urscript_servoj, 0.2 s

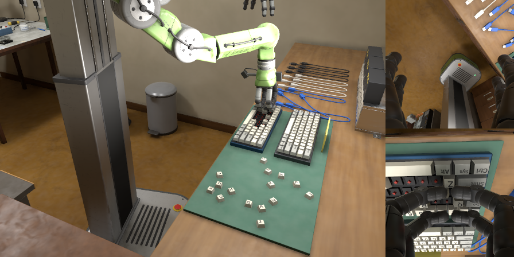R joints -40 20 18 55 140 105 111, 494 115 848, 14 -3 -99, 24 97 0, 4, tips 18 -10 131, 18 10 131, -18 9 131, -18 -9 130. L joints 39 -6 94 29 107 163 -168, 424 476 1116, 0 0 -100, 56 -83 0, 126, tips 18 74 147, 18 -74 147, -18 -74 147, -18 74 147. Torso joints 806. Base. Camera 429 -938 1378, -17 84 -52, 98 20 0
servoj([-0.7001, 0.3430, 0.3112, 0.9543, 2.4480, 1.8400, 1.9320]) # right
rq_move(247) # right
set_thumb([0.018, -0.010, 0.131]) # right
set_index([0.018, 0.010, 0.131]) # right
set_middle([-0.018, 0.009, 0.131]) # right
set_ring([-0.018, -0.009, 0.130]) # right
servoj([0.6817, -0.0974, 1.6474, 0.5100, 1.8671, 2.8406, -2.9279]) # left
rq_move(0) # left
set_thumb([0.018, 0.074, 0.147]) # left
set_index([0.018, -0.074, 0.147]) # left
set_middle([-0.018, -0.074, 0.147]) # left
set_ring([-0.018, 0.074, 0.147]) # left
set_torso([0.806])
set_base([0.000, 0.000, 0.0000])

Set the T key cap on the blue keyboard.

servoj([-0.6958, 0.3416, 0.3120, 0.9549, 2.4478, 1.8406, 1.9275]) # right
rq_move(244) # right
set_thumb([0.018, -0.012, 0.130]) # right
set_index([0.018, 0.012, 0.130]) # right
set_middle([-0.018, 0.012, 0.131]) # right
set_ring([-0.018, -0.012, 0.130]) # right
servoj([0.6811, -0.0936, 1.6430, 0.5101, 1.8676, 2.8397, -2.9265]) # left
